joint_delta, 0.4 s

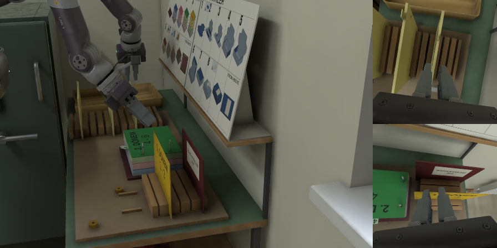R joints -3 18 47 100 26 -28 139, 517 -210 974, 64 -17 -75, 14 -93 34, 16. L joints -3 57 -9 95 147 -43 119, 527 245 969, 0 37 -93, 100 0 0, 16. Torso joints 784. Base. Camera 374 -1288 1391, 21 91 -37, 97 -23 -2

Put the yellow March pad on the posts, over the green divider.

L511525513490480526516500 B500500500
